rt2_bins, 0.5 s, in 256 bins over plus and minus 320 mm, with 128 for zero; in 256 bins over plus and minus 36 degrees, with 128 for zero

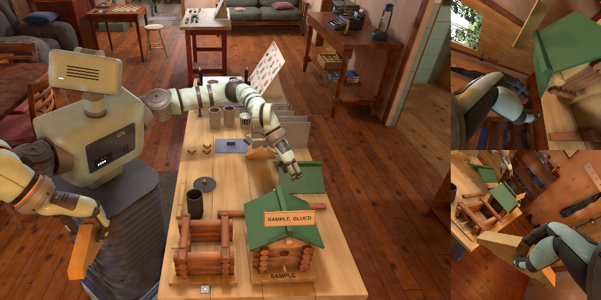R 529 -291 380, 0 0 -100, 71 70 0, 20, tips 13 22 104, 18 54 105, 3 54 105. L 657 281 217, 21 21 -95, -90 43 -10, 32, tips 13 -17 104, 18 -62 105, 4 -62 105. Base. Camera 960 -430 836, -51 64 -58, 79 62 0

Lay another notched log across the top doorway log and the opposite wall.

0 128 128 128 128 128 128 240 128 128 128 128 128 128 128 128 128 137 159 86 135 144 59 153 128 128 128 128 128 128 128 128 128 128 128 128
